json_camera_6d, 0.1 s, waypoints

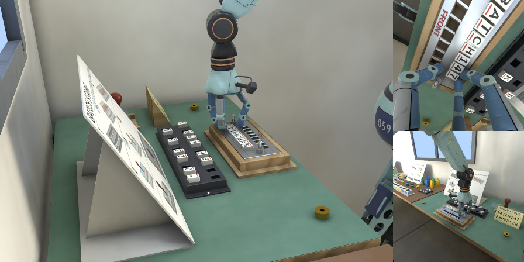R 72 -16 1185, 5 92 38, -96 15 -23, 28, tips 0 -42 147, 10 6 147, -11 6 147. Base. Camera 1307, -5 -92 -38
{"arm": {"position": [0.072, -0.016, 1.185], "rotation": [0.271, 0.352, -0.896, -0.961, 0.147, -0.233], "gripper": 0.028, "thumb": [0.000, -0.042, 0.147], "index": [0.010, 0.006, 0.147], "middle": [-0.011, 0.006, 0.147]}, "base": [0.000, 0.000, 0.000]}

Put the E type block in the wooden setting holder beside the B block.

{"arm": {"position": [0.071, -0.030, 1.179], "rotation": [0.258, 0.353, -0.899, -0.965, 0.142, -0.221], "gripper": 0.029, "thumb": [0.000, -0.043, 0.147], "index": [0.011, 0.006, 0.147], "middle": [-0.012, 0.006, 0.147]}, "base": [0.000, 0.000, 0.000]}
